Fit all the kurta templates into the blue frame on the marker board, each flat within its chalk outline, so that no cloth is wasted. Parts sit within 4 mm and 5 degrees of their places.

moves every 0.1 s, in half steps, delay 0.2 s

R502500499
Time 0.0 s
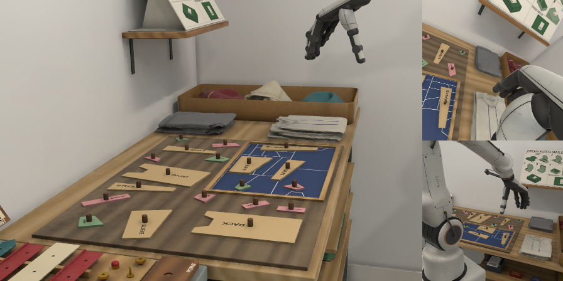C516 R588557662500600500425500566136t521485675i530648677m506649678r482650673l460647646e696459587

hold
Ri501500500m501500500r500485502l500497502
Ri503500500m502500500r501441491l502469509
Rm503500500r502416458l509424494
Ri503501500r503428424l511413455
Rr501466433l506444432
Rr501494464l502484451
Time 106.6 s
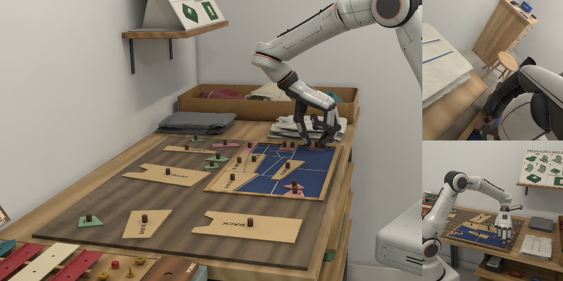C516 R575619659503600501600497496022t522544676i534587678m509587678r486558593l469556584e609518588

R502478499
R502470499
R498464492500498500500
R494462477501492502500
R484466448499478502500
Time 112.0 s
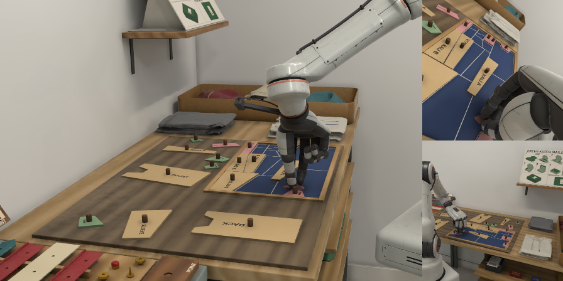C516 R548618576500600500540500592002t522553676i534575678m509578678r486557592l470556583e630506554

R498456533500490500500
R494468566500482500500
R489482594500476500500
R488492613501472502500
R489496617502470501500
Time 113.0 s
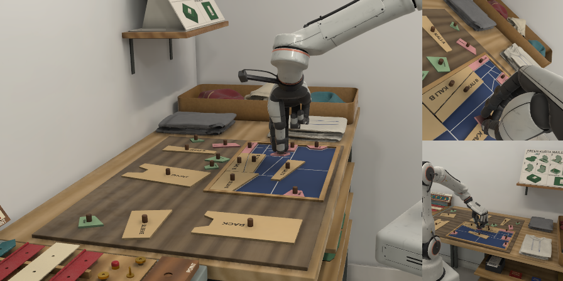C516 R543608614501600498505502600002t522553676i534575678m509578678r486557589l470556581e639505556

R488500613505470503500
R489502615505470503500
R487504617503470503500
R488510611503472503500
R490512604505472503500
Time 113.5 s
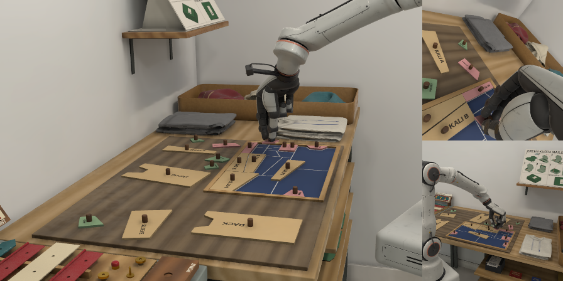C516 R539608645501600499476502597002t522553676i534575678m509578678r486557589l470556581e632506562

R494510578505480503500
R496506549503488503500t501502500m500498499r499501499
R497502521
R500500506
R502500499502500501500
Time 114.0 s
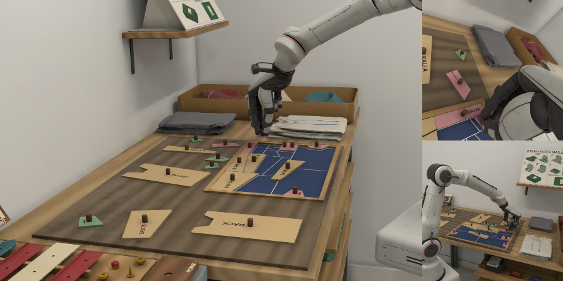C516 R536611668501600499456501590002t522553676i534575678m509578678r486557589l470556581e624509573

R501500498
hold
R501508498500498500500
R501518498501494502500
R501522498501494502500
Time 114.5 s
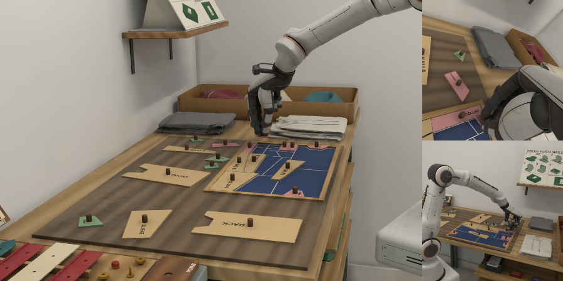C516 R536612669500600500455500590002t522553677i534575678m509577678r486558589l470556581e624509573

R501520498
R502516499498498501500
R502512499
R500506500
R502506499
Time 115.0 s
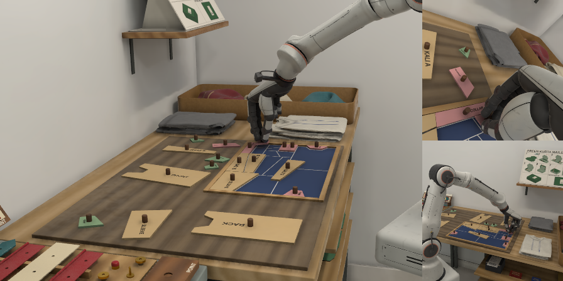C516 R536617668499600499452500588002t522553677i534575678m509577678r486558589l470556581e623509575

R501504502
R501502504
R501502502
R502502499
hold
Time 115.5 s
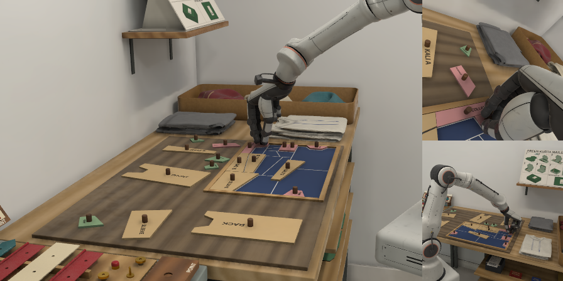C516 R536619669499600499452500588002t522553677i534575678m509577678r486558589l470556581e622510576

hold
Rt500501500m500499500
Rt499500500i500499500m500500501
Rt500499500i500501500m500501500
Rt500498500i500502500m500502500
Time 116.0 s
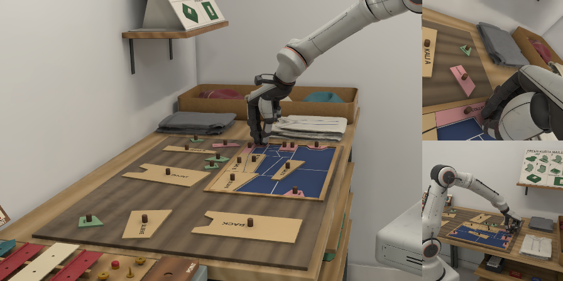C516 R536619669499600499452500588003t522552677i534575678m509577678r486558589l470556581e622510576

Rt500497500i500503500m500503500
Rt500497500i500504500m500504500
Rt500494500i500511500m500510500r500500502l500500502
Rt500496500m500511500r500500503
Rm500510500l500500503
Rm500505501r500500503
Ri499500500m500499501r500499502l501500502
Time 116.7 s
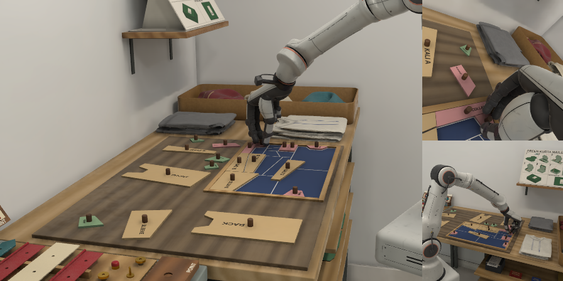C516 R536619669499600499452500588018t522546677i534585678m509586677r486558590l470556582e622510576

R502496499t499500500m500497501
R502490499m500497500
R502484499m500498500
R502476499
R501472498
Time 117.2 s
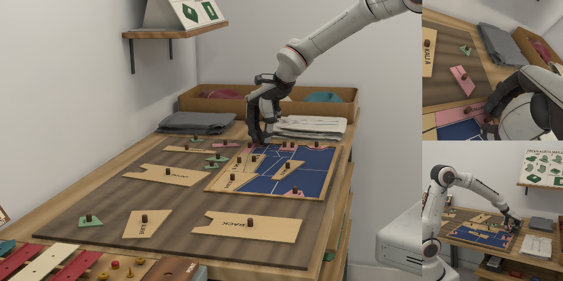C516 R536619669499600499452500588020t521546677i533587678m509588678r486557593l470556585e622510576

R494466500500498500500
R482462501500496500500
R457468503502490499500
R429486504501482498500
R408502505499476498500
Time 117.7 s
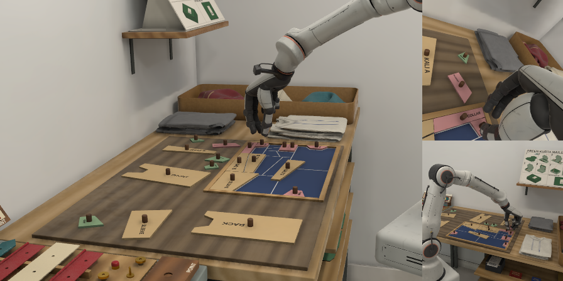C516 R534611669499600499451500587020t521546677i533587678m509587678r486557593l470556585e623509574

R406514506500476500500
R420516504501478502500
R447514502501486504500
R471506501501492504500
R490502501
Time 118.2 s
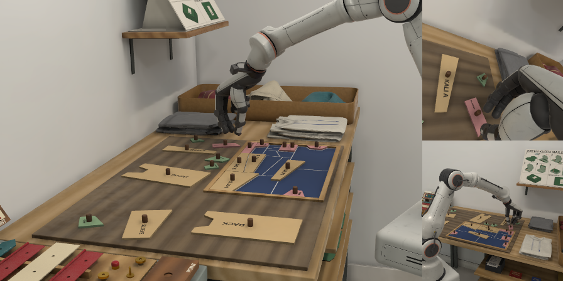C516 R512612670502600499435502576020t521546677i533587678m509587678r486557593l470556585e611515583

hold
hold
hold
hold
R502504499
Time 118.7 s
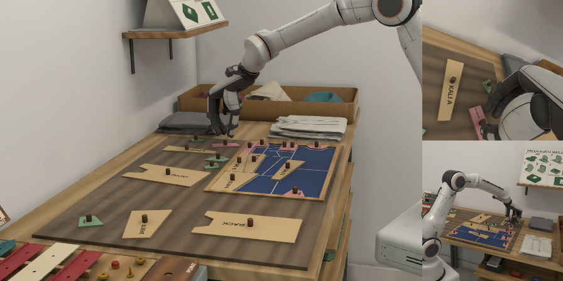C516 R508613671501600500432501573020t521546677i533587678m509587678r486557593l470556585e609517585

R501512498
R501522498
R502524499
R502520499
R502514499
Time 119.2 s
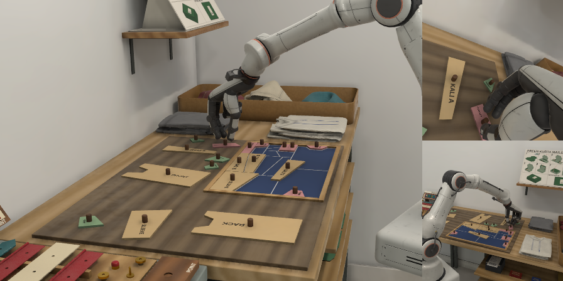C516 R508616670500600500432500573020t521546677i533587678m509587678r486557593l470556585e608517585

hold
hold
hold
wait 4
Rt500505500i500496500m500494500
hold
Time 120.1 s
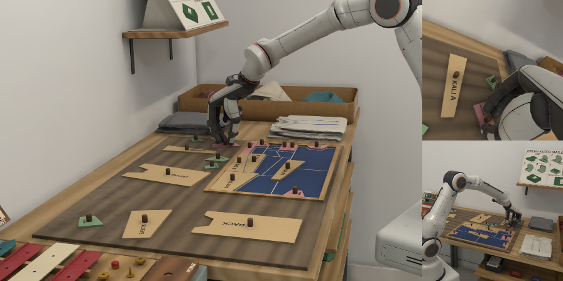C516 R508619670500600500432500573020t521546677i533587678m509587678r486557593l470556585e607518586

Rt500505500i500496500m500494500
Rt500505500i500495500m500494500
Rt500505500m500494500
Rt500505500i500495500m500494500
Rt500500499i500495500m500499499
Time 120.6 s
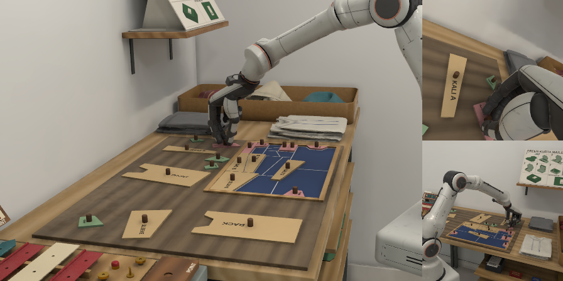C516 R508619670500600500432500573006t521552677i533581678m509579678r486557593l470556585e607518586

R501498498t500500499i500495500
Rt500505498i500499499m500497498r500500499l500500499
Ri500501499r500501497l500500498
R502488499l500500497
R502470499t500504500m500498500r500501497l501500497
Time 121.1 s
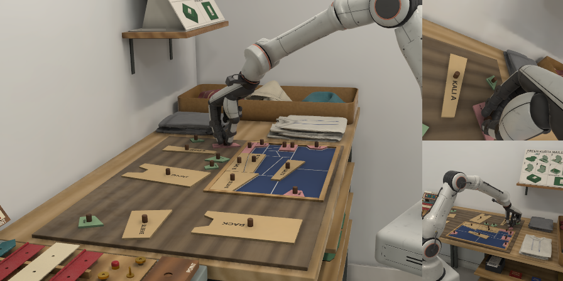C516 R508619670500600500432500573002t521553676i534577678m509576678r486557593l470556584e607518586

R504456499500496500500t500503500i499498500
R509452496500490500500r500500498
R518460491500480500500
R525472485500468500500
R530488482500460500500
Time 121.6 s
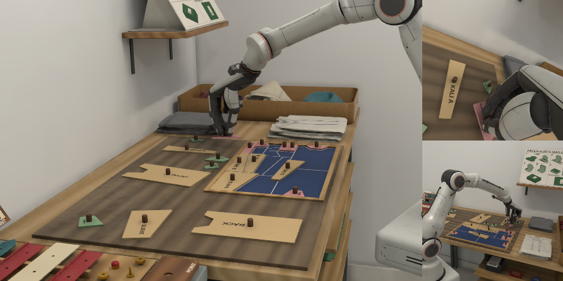C516 R509610670500600500428500570001t522555677i534579678m509576679r486558589l470556581e610516584

R532494481498454501500
R537498482498452501500
R536500480498452501500
R536500478498452501500
R538498478498450501500
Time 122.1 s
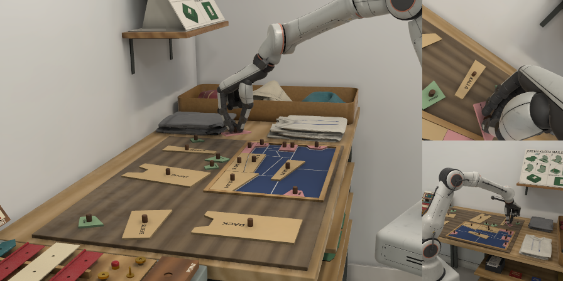C516 R517608665500600501407500536001t522555677i534579678m509576679r486558589l470556581e616513583

R538500480498450501500
R536504480498448499500
R536510480498448499500
R536512478496452499500
R536514480496456499500
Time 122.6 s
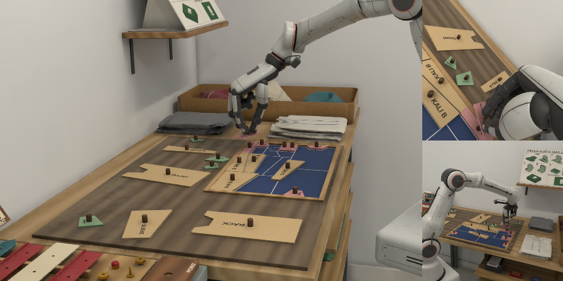C516 R526608659500600502401500490001t522555677i534579678m509576679r486558589l470556581e618514587

R528512487498466499500
R516510492498480499500
R507506494497490497500
hold
hold
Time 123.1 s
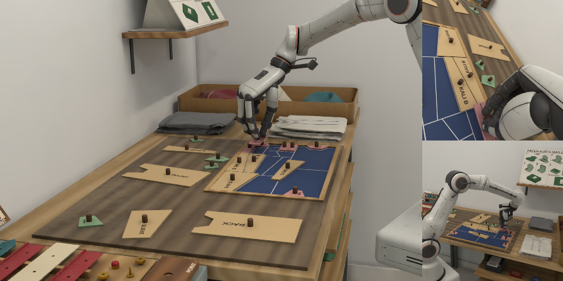C516 R533611656499600501408499460001t522555677i534579678m509576679r486558589l470556581e618516591

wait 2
R504500499
R506508500501500502500
R506516500
R506520500502500501500
R504518501
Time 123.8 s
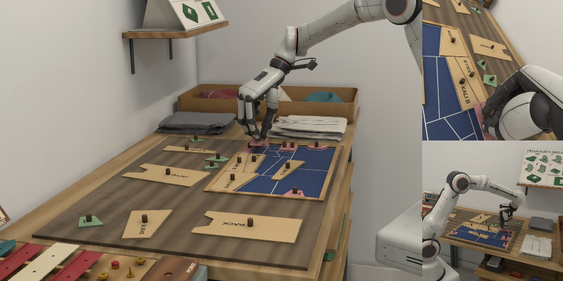C516 R533612656500600500409500459001t522555677i534579678m509576679r486558589l470556581e617517592

R504516499
R502512499
R502508499500498500500
R500506500
R498504499500496500500
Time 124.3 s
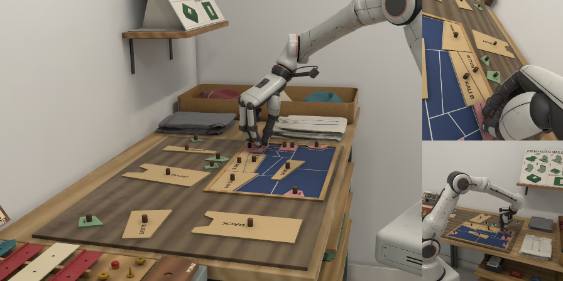C516 R534617656499600501409500460001t522555677i534579678m509576679r486558589l470556581e617517593

R495502497
R498502499
R500504500
R502502499501498502500
hold
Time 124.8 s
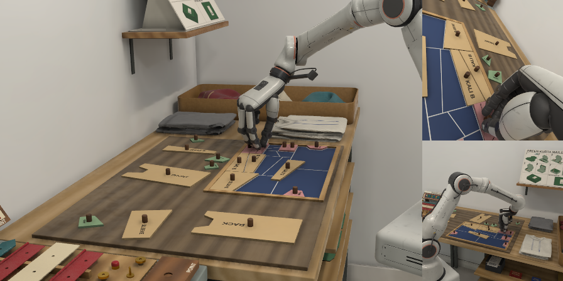C516 R533619656499600501410500457001t522555677i534579678m509576679r486558589l470556581e616518594

R501500498500500500500
hold
hold
R502500499t500502499i500499499
Rt500501500i500499500m500499500
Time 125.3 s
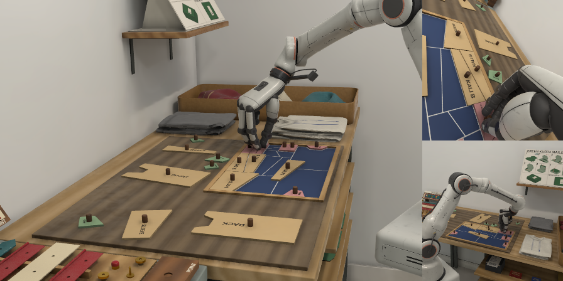C516 R533619656499600501410499457001t522554677i534579678m509576678r486558589l470556581e616518594

Rt500499500i500501500m500501500
Rt500499500i500502500m500502500
Rt500498500i500502500m500503500
Rt500497500i500503500m500503500
Rt500494500i500506500m500508500r500500501l500500501
Rt500491500i500508500m500511500r500500503l500500502
Rt500494500i500505500m500508500l500500503
Rt500498500r500500503
Rl500500502
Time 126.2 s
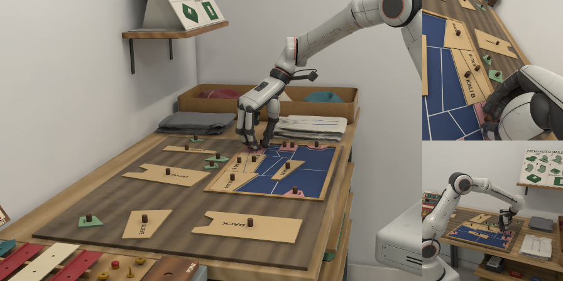C516 R533619656499600501410499457019t521546677i534587678m509586678r486557591l470556582e616518594

Ri500499500r500500502
hold
R501496498
R501492498l501500500
R502488499
R500482500
R502474499
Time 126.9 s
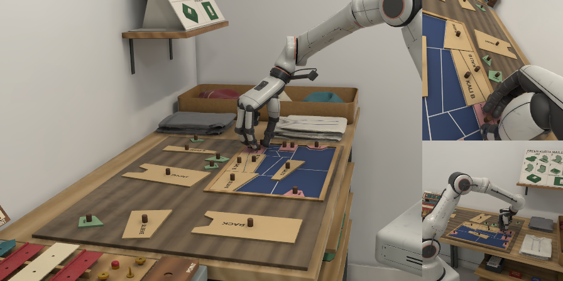C516 R533618656499600501410499457020t521546677i534587678m509588678r486558594l470556585e616518594

R499468496
R490464486500502500500
R478464471500504500500
R454472442499506498500
R435484418498510499500
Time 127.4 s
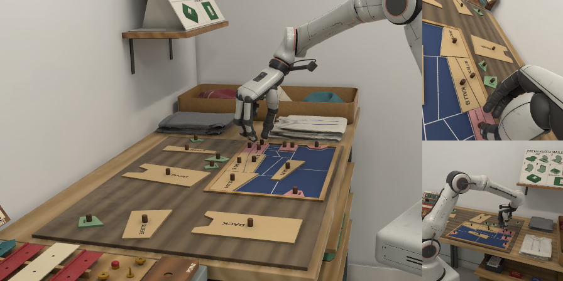C516 R531611654499600501409499458020t521546677i534587678m509588678r486558594l470556585e617517592

R423492402498512499500
R423496402500512500500
R420498399501512502500
R420498399501512502500
R422496400501512504500
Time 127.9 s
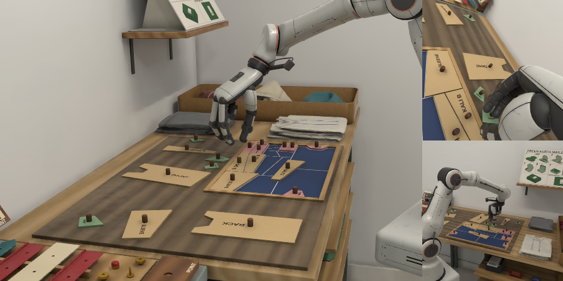C516 R513608631501600500406501467020t521546677i534587678m509588678r486558594l470556585e615513582

R419498397499512504500
R422498400499512502500
R420498399501514502500
R420498399501514504500
R420498399499512504500
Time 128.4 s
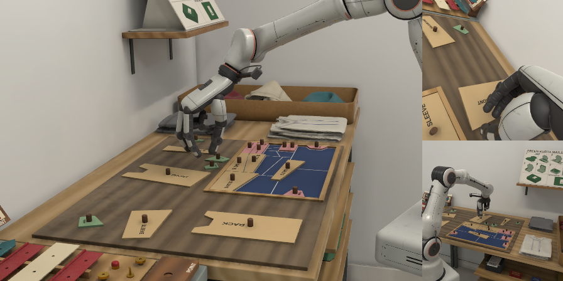C516 R491608604502600500402502478020t521546677i534587678m509588678r486558594l470556585e610512573

R422498400499512504500
R420498399499512504500
R420496401501512504500
R420496401501512502500
R422498400499512502500
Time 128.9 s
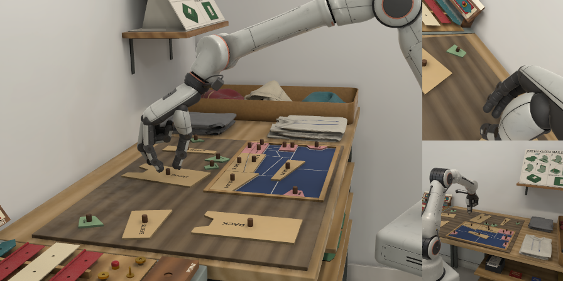C516 R469608577501600500401501490020t521546677i534587678m509588678r486558594l470556585e601516566

R422500400499512504500
R420502401501512504500
R421506403501512502500
R423514402499512502500
R429518411499512504500
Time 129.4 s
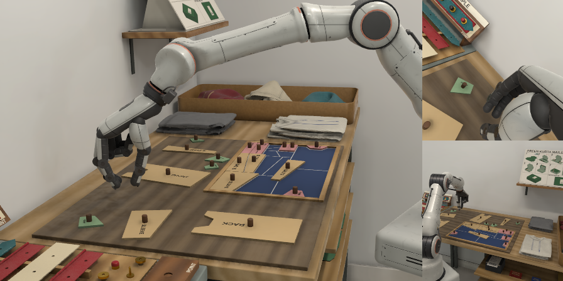C516 R447608550501600500400501501020t521546677i534587678m509588678r486558594l470556585e585526557

R448516435501508504500
R467512461501506502500
R486504485
R497500497
R502496499
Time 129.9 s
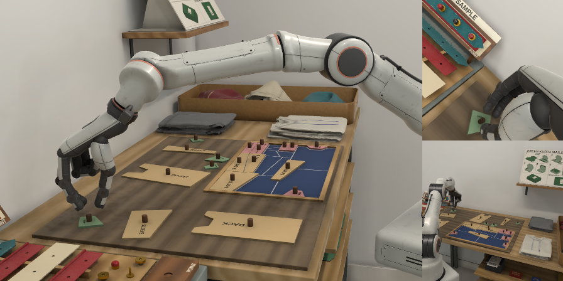C516 R433613532501600500400501510020t521546677i534587678m509588678r486558594l470556585e570542547

hold
hold
R502506499
R502512499
R502520501
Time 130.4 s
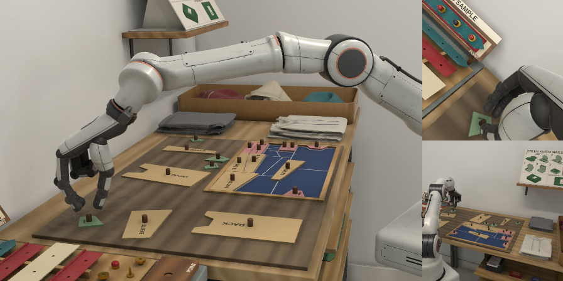C516 R433613532500600500400500509020t521546677i534587678m509588678r486558594l470556585e569543547

R502522501
R502520501
R504512499
R504504499
hold
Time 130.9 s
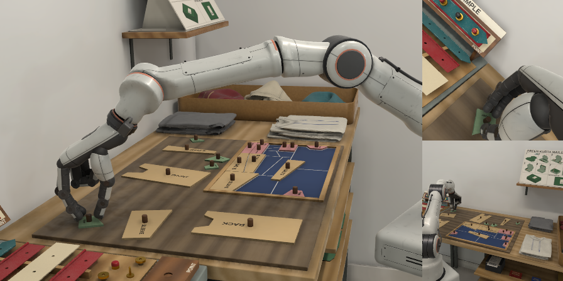C516 R433619532501600500400501509020t521546677i534587678m509588678r486558594l470556585e569544547

hold
Rt500504500i500496500m500496500
Rt500506500i500494500m500494500
Rt500506500i500494500
Rt500506500i500494500m500494500
Rt500506500i500494500m500494500
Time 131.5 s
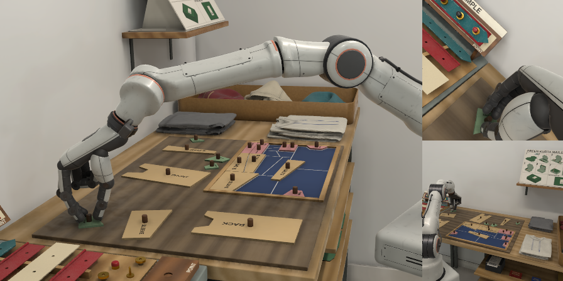C516 R433619532500600500400500509012t522550677i534583678m509583678r486558594l470556585e569544547

Rt500506500i500493500m500494500
R502494501t500502499i500498499m500498499
R502480501t500503498i499499499m500498498r500500498l500500499
R505462503r500500497l500500497
R514448513501502502500r500500496
